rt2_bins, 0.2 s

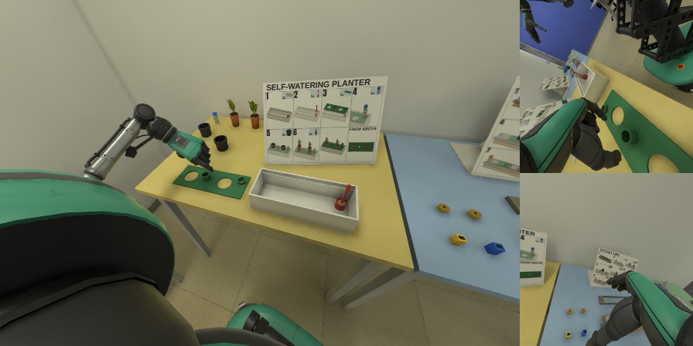R 476 -269 354, 29 17 -94, 93 -27 24, 96, tips 15 -12 123, 21 106 124, 4 106 125, -13 107 122, -28 104 102. L 390 483 79, 33 0 -94, -1 100 0, 39, tips 15 -10 124, 15 -84 126, 6 -43 74, -10 -40 66, -22 -39 59. Base. Head 32 38. Camera 134 47 481, 56 42 -71, 53 -84 -8

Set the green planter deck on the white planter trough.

0 128 128 128 128 128 128 0 128 128 128 128 128 128 128 128 128 128 128 128 128 128 128 128 131 126 128 128 128 150 128 128 128 128 128 128 128 128 128 128 128 128 128 128 128 128 128 128 128 128
